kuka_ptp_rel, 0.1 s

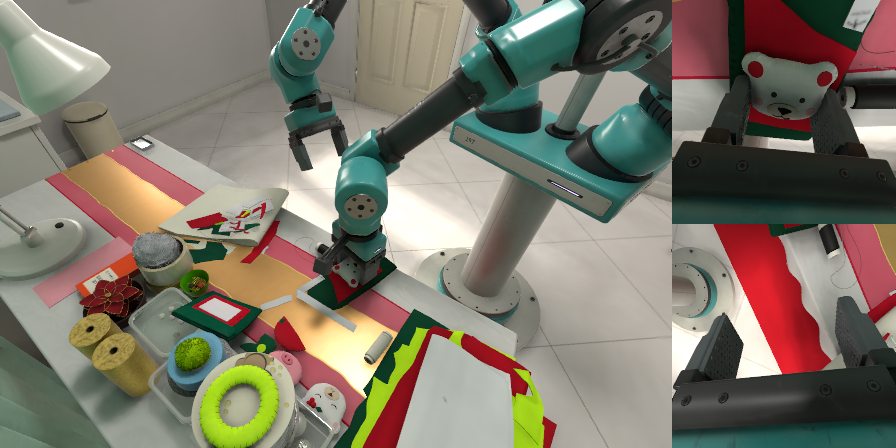R joints -1 44 87 18 51 79, 668 -181 912, 0 56 -83, 100 1 1, 85. L joints -19 67 77 -27 46 44, 720 2 775, -1 0 -100, 7 -100 0, 55. Camera 1001 314 1296, -42 -58 -70, -81 59 0

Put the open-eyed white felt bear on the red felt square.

L: PTP_REL {A1 -0.04, A2 0.09, A3 -0.08, A4 -0.13, A5 0.12, A6 0.15}
L: GRIP(67.5)
